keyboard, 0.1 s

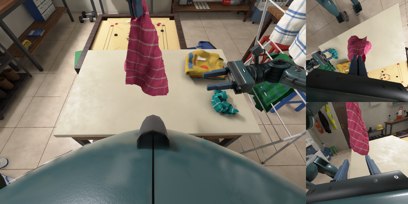R 193 359 339, -98 20 -2, -1 3 100, 50. L -38 139 347, 8 100 0, -78 7 62, 2. Base. Head 0 55. Camera 1352, 0 82 57, 100 0 0

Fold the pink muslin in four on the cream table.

R> a1 s1 L> d1 q4 x2
